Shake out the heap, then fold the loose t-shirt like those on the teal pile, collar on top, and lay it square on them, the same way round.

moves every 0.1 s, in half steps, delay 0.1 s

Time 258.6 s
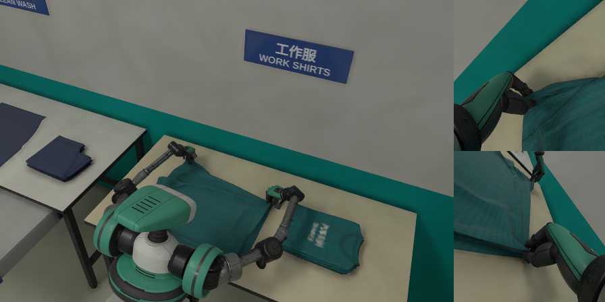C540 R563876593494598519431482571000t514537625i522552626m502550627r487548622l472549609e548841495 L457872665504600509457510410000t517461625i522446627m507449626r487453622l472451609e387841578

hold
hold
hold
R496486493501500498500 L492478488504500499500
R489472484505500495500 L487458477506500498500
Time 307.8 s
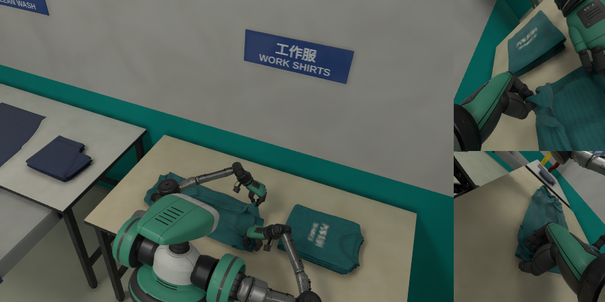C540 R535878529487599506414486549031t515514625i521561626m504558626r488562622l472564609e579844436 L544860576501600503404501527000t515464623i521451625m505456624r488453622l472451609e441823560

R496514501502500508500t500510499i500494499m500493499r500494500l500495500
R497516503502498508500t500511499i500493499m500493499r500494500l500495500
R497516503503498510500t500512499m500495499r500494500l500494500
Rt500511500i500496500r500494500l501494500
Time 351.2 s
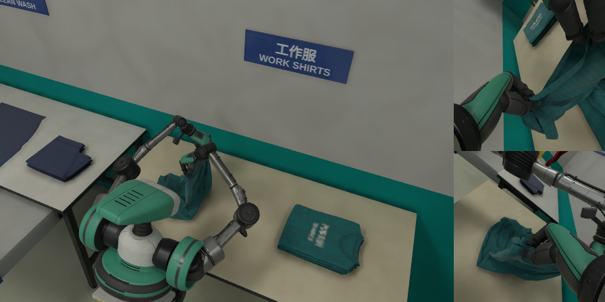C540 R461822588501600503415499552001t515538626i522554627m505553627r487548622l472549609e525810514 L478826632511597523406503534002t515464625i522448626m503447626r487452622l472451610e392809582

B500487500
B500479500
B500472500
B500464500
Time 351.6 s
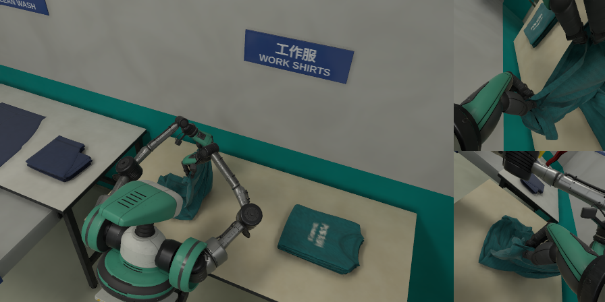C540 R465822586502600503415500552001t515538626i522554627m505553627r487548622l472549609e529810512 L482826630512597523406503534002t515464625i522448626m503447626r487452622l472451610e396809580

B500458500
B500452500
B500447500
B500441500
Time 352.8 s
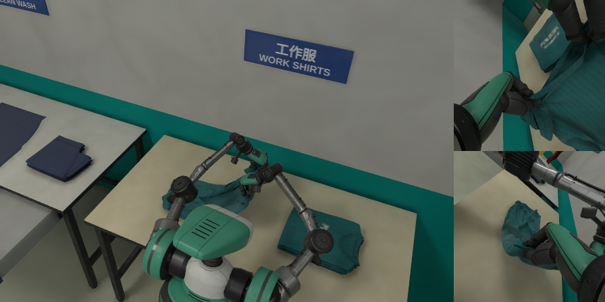C540 R532822554501600503415499552001t516538626i522554627m505553627r487548622l472549609e596810480 L549826598511597523406503534002t515464625i522448626m503447626r487452622l472451610e463809548

B500432500
B500436500
B500440500
B500444500
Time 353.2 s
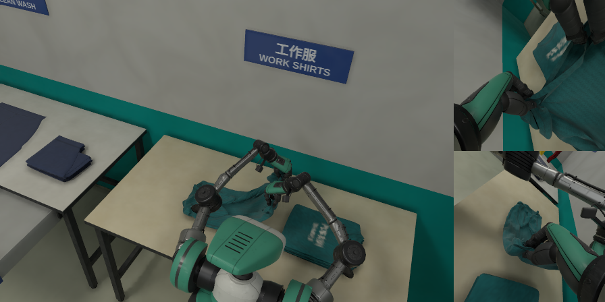C540 R559822542501600503415499552001t516538626i522554627m505553627r487548622l472549609e622810468 L576826585511597524406503534002t515464625i522448626m503447626r487452622l472451610e488809536

B500449500
B500455500
B501461500
B501468500
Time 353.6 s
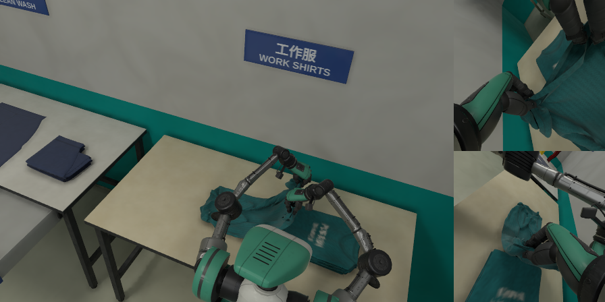C540 R578822532501600503415499552001t516538626i522554627m505553627r487548622l472549609e642810459 L595826576511597524406503534002t515464625i522448626m503447626r487452622l472451610e508809526

B500475500
B499482500
B500490500
hold
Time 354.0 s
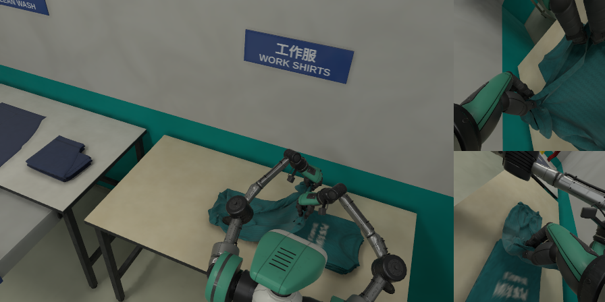C540 R589822528501600503415499552001t516538626i522554627m505553627r487548622l472549609e652810454 L605826571511597523406503534002t515464625i522448626m503447626r487452622l472451610e518809521

hold
hold
hold
hold
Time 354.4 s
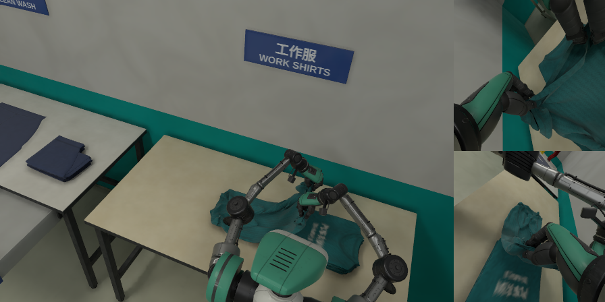C540 R589822528502600503415500552001t516538626i522554627m505553627r487548622l472549609e652810454 L606826571512597523406503534002t515464625i522448626m503447626r487452622l472451610e519809521

hold
hold
hold
hold
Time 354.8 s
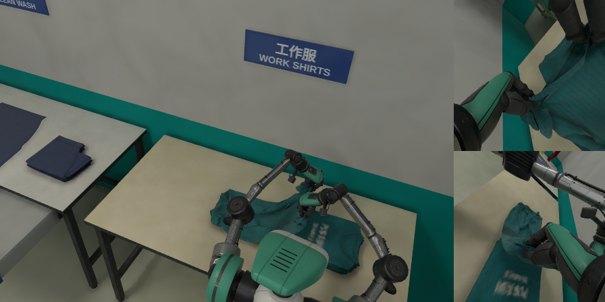C540 R589822527501600503415499552001t516538626i522554627m505553627r487548622l472549609e652810453 L606826571511597523406503534002t515464625i522448626m503447626r487452622l472451610e519809521

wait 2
R504500499 L502500499
R519512495 L517512495504498499500
R537524492500502500500 L537524492505498496500
R549532489 L547530489505498496500
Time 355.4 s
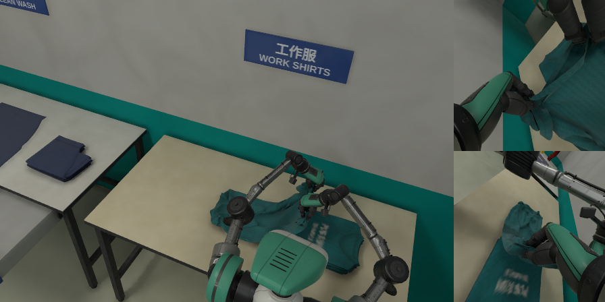C540 R591824527502600503415500553001t516538626i522554627m505553627r487548622l472549609e653810453 L608827570512596525406503533002t515464625i522448626m503447626r487452622l472451610e519809521

R551532488500504500500 L547528489505498496500
R549530489 L547528489505498496500
R549530491 L545528490505498496500
R549532489498502501500 L545530490505498496500
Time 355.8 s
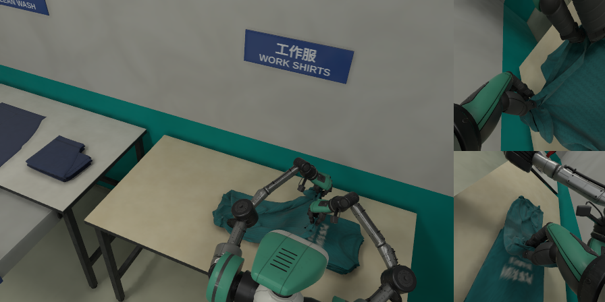C540 R602830525501600504416499554001t515538626i522554627m505553627r487548622l472549609e659816446 L618833568514595528405504532002t515464625i522448626m503447626r487452622l472451610e524812520

R547532489498504501500e522514467 L543530490505498496500
R540536487 L538532487
R532538481 L531534483500500500500
R528540480 L526536482498500501500
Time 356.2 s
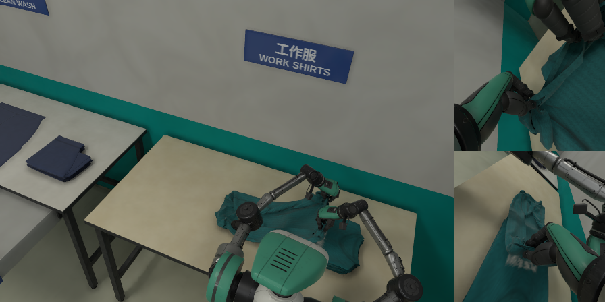C540 R611838522501600503417499556001t515538626i522554627m505553627r487548622l472549609e664819440 L627841566515594530405505531002t515464625i522448626m503447626r487452622l472451610e529815519

R528540480 L526534482496500501500
R530540479498500501500 L528536482
R530540481 L528536482499500502500
R528540482 L526536482499500502500
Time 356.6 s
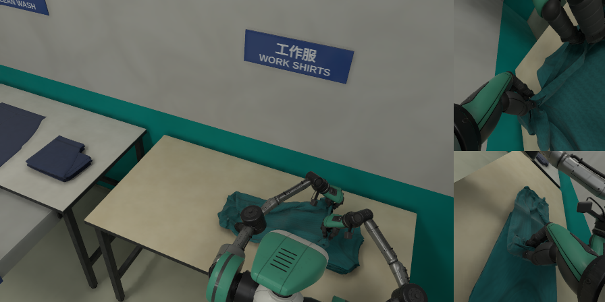C540 R617847518501600502417499556001t515538626i522554627m505553627r487548622l472549609e667824433 L633848562514595528405505531002t515464625i522448626m503447626r487452622l472451610e533819517

R526540480498500501500 L526534482496500501500
R521534484 L519532486496500501500
R511528489 L510526491
R506526492498500501500e505502486 L504524493498500501500e504504499
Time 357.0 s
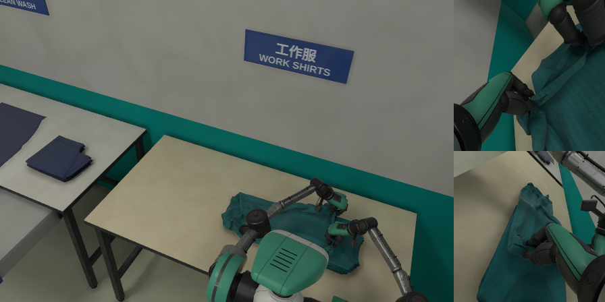C540 R622855515500600502417499556001t515538626i522554627m505553627r487548622l472549609e669828427 L637856559513596526405504531002t515464625i522448626m503447626r487452622l472451610e538821515

R506526492 L504524493496500501500e505502496
R506526490 L504524493
R506526490498500501500 L506526492499500502500
R505516495
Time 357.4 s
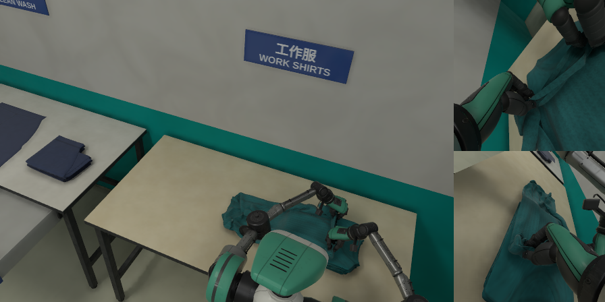C540 R623861513500600501417499556001t515538626i522554627m505553627r487548622l472549609e670829424 L638861557512596524405504531002t515464625i522448626m503447626r487452622l472451610e539823514

L501506498
hold
hold
hold
R501504498 L499492498
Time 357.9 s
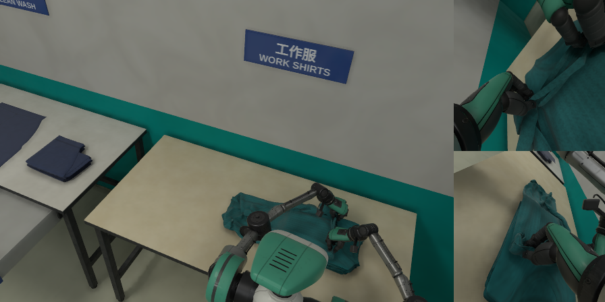C540 R624861513500600501417499555001t515538626i522554627m505553627r487548622l472549609e670830424 L638862557511596524405504531002t515464625i522448626m503447627r487452622l472451610e539823514

R501500498 L496482495
R501496498 L496476495
R501494498 L498476492
L498482484498506501500
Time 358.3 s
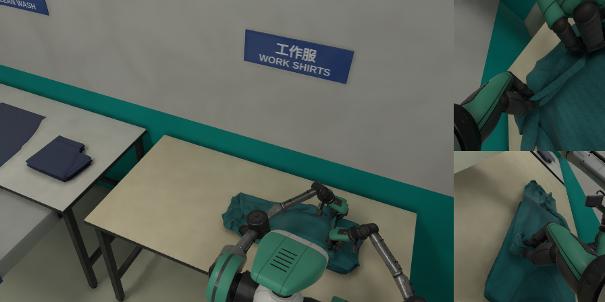C540 R624861513500600500417499556001t515538626i522554627m505553627r487548622l472549609e670830424 L638859556511596524405503531002t515464625i522448626m503447627r487452622l472451610e538823515

L496492478495512504500
L496498476495514505500
L496500476496514507500
L496498476495516505500
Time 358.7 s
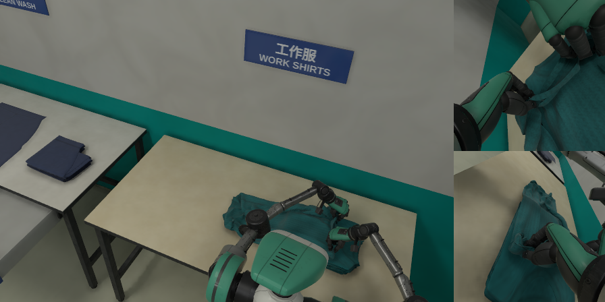C540 R624860512500600500417500556001t515538626i522554627m505553627r487547622l472549609e670829424 L637857552511597521407502537002t515464625i522448626m503447627r487452622l472451610e538822515

L496498476495516505500
L496500476495516505500
L496500476495514505500
L497506482e502494501
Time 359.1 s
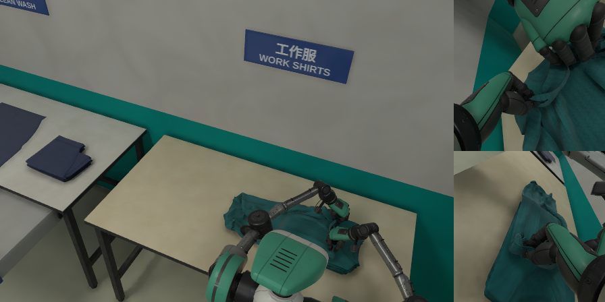C540 R624860512500600500417500556001t515538626i522554627m505553627r487547622l472549609e670829424 L636857547509598517412500548002t515464625i522448626m503447626r487452622l472451610e540821513

L500512492501502502500e499498502
L501516496e499506504
R500500500 L500516494
L499510498
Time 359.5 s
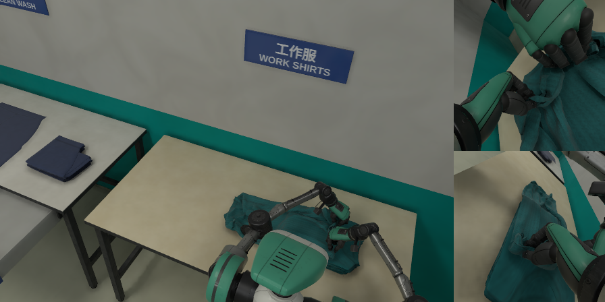C540 R624860512500600500417500555001t515538626i522554627m505553627r487547622l472549609e670829424 L636859544508598516414499551002t515464625i522448626m503447626r487452622l472451610e540821513

hold
hold
hold
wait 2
L501502498
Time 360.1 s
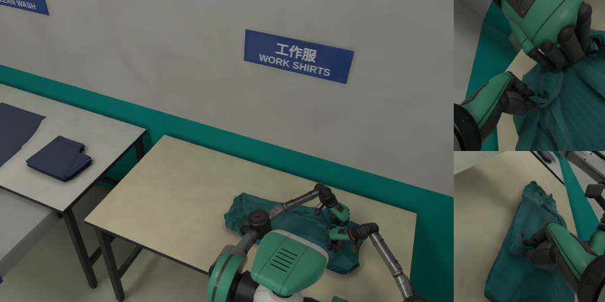C540 R624860512500600500417500555001t515538626i522554627m505553627r487547622l472549609e670829424 L636860544508598516414499551002t515464625i522448626m503447626r487452622l472451610e539822514

R501500498
hold
L500500500
R500500500
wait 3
Rt505544475i497475488m500485492r500501500l500501500 Lt505456476i496525487m502513493r500499500l500499500
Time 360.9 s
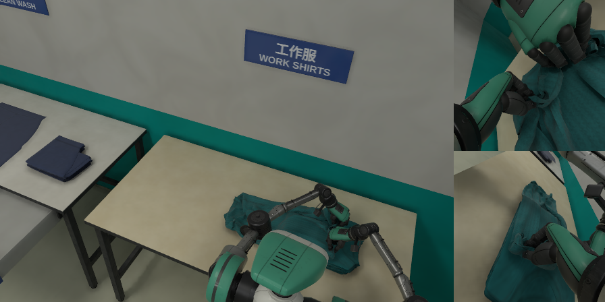C540 R624860512500600500417500555001t515538626i522554627m505553627r487547622l472549609e670829424 L636861544508598516414499551002t515464625i522448626m503447626r487452622l472451610e539822514

Rt503525488i498489495m499497496r499509501l497509501 Lt502474489i498510495m501502497r499491501l499494501
Rt500496498i499510499m498516500r499518501l498518501 Lt500503498i499487500m500484500r499478501l499478501
Rt499481499i500519500m498519499r500522500l500524500 Lt499518500i499479499m498481499r499476500l500476500
Rt500476500i500520499m499517499r501520500 Lt500522500i500479499m499482499r501483499l501483499
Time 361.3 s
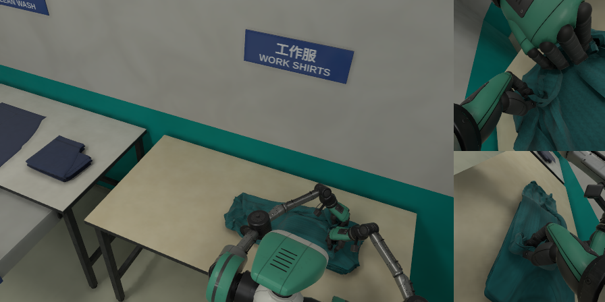C540 R624860512500600500417500555003t515539624i521557626m504557626r487556623l470558610e670829424 L636861544508598516414499551005t515463624i521444626m505442626r486443623l471442611e539822514

Rm500511499r501512499l501510499 Lt500518500i500486499r501491499l502493499
Rt500494500i500505499m500505499l501505499 Lt500506500i500496500m500496500l501495499
Lt500499500
Rt500502500i500499500 Lt500498500
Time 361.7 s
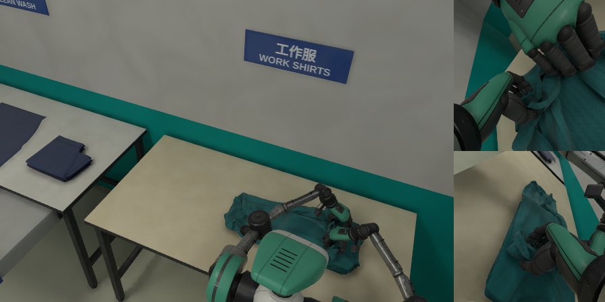C540 R624860512500600500417500556044t515517624i521576625m504575625r488575622l472576609e670829424 L636861544508598516414499551045t515484624i521423625m504424625r487425622l473425610e539822514

Li500501500
hold
R499498498
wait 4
R499498498
hold
hold
hold
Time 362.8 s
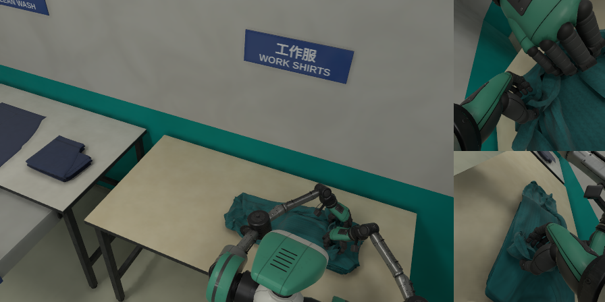C540 R624860512500600500417500556042t515518624i521575625m504576625r488576622l472578609e670829424 L636861544508598516414499551043t515482624i521425626m504424626r487424622l473422609e539822514

R503498497 L504500499
R512498492 L515498494500498500500
R522500488 L525498487500496500500e519484486
R527500484 L529498486499494498500e521480486
R527500484 L528498488501494498500e521486486
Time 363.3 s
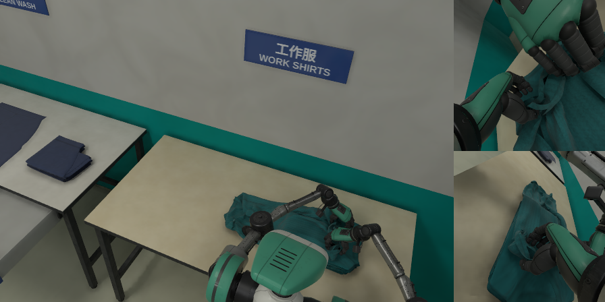C540 R626860511500600500417500555042t515518624i521575625m504576625r488576622l472578609e671829422 L639861543508598516413499550043t515482624i521425626m504424626r487424622l473422609e542821512

R525498487 L528498488501494498500e524492483
R525500487 L528500488
R527500486 L528498488499494498500
R527500486 L527498486499494498500
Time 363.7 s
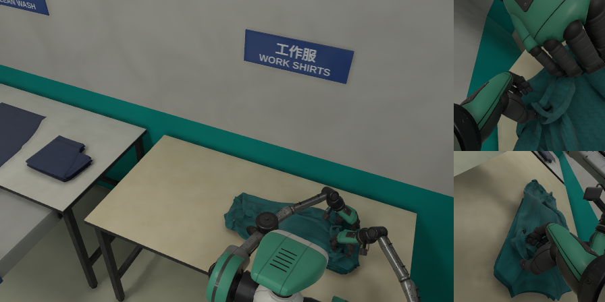C540 R632860508500600500417500555042t515518624i521575625m504576625r488576622l472578609e672829418 L645861540508598516411500546043t515482624i521425626m504424626r487424622l473422609e547819508

R525498487 L528498488502494499500
R525498487 L528498488502494499500
R525500487 L528498488501494498500
R522494488 L523492492501494498500e541492452
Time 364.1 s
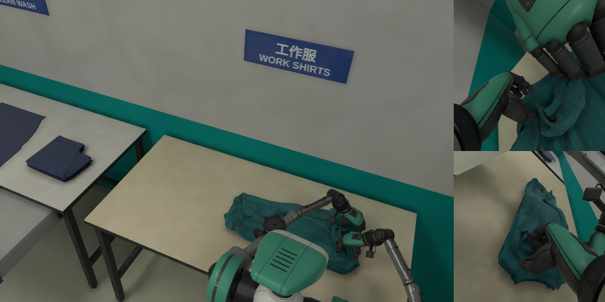C540 R638860505500600500417500556042t515518624i521575625m504576625r488576622l472578609e673829414 L650861538508598517409500542043t515482624i521425626m504424626r487424622l473422609e554818501

R512476492 L513478503503494497500e522488473
R503462497e501484502 L506464513507492496500e495484504
R498456499 L501460520507490494500e484484519
R489456499499502498500 L495460520505492495500
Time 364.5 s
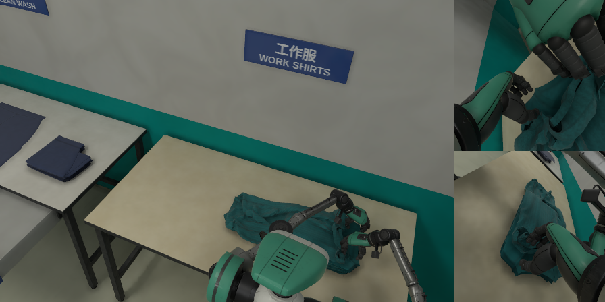C540 R641856503500600500417500556042t515518624i521575625m504576625r488576622l472578609e673828412 L654857538509598520407501538043t515482624i521425626m504424626r487424622l473422609e558816497

R478462496500504500500 L484466523503494497500
R468464498500506500500 L473468530503494497500
R464466497500508500500 L469470529503494497500
R462464498500510500500 L467472530501496498500
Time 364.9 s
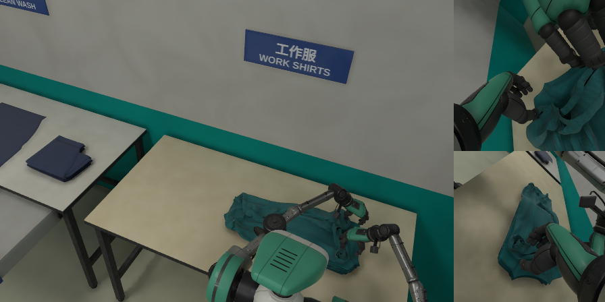C540 R637847503500600500418500558042t515518624i521575625m504576625r488576622l472578609e673825414 L651849543511597523406503533043t515482624i521425626m504424626r487424622l473422609e552813503

R462464496500508500500 L469470529501496496500
R462464498500508500500 L469470529503496495500
R462464498500508500500 L467470530503496497500
R468470498500508500500 L472474526502496499500
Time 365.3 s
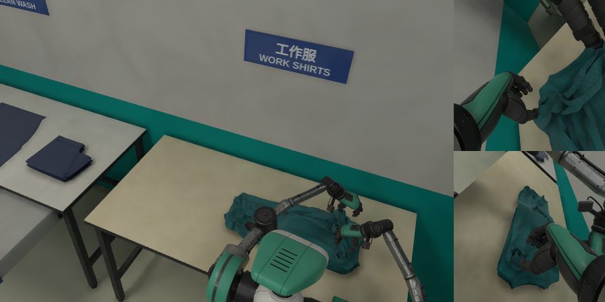C540 R629840502500600500422500563042t515518624i521575625m504576625r488576622l472578609e672823416 L645843550513596525405505530043t515482624i521425626m504424626r487424622l473422609e543811510

R482484497
L497496503
R502498499
hold
